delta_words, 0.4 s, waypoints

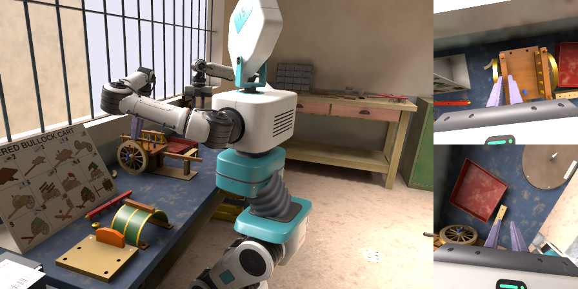R -80 346 1464, 0 100 0, 100 0 -8, 26. L -325 371 1229, -20 98 8, 34 -1 94, 15. Base. Camera 1334, 1 31 95, 100 -4 0

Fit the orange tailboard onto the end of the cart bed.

R right 0 L up 2 tipaway 0 open 15 B500500500
